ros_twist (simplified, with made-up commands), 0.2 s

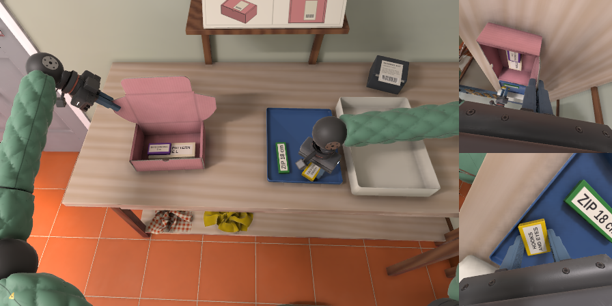R 577 -215 21, 0 0 -100, 85 53 0, 42. L 936 323 167, -20 -61 -76, 95 -30 0, 2. Base. Camera 245 154 856, 50 -14 -86, -33 -94 -3

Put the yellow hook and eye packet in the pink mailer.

right_twist: {linear: {x: 0.008, y: 0.010, z: 0.164}, angular: {x: 0.00, y: 0.00, z: 0.07}}
right_gripper: {position: 0.039}
left_twist: {linear: {x: 0.000, y: 0.000, z: 0.000}, angular: {x: 0.00, y: 0.00, z: 0.00}}
left_gripper: {position: 0.000}
cmd_vel: {linear: {x: 0.000, y: 0.000}, angular: {z: 0.00}}
